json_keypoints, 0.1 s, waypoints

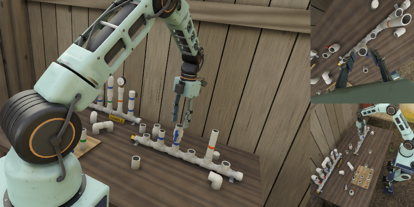R 586 -105 188, -1 0 -100, -43 -90 1, 56. Base. Camera -177 -302 564, 85 36 -37, 43 -89 12
{"arm": {"points": [588.1, -104.5, 308.4, 602.9, -70.5, 188.1, 570.0, -139.1, 188.8]}, "base": [0.0, 0.0, 0.000]}

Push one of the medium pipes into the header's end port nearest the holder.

{"arm": {"points": [579.3, -73.7, 328.4, 593.6, -39.7, 208.1, 560.7, -108.3, 208.8]}, "base": [-0.2, 0.2, 0.000]}
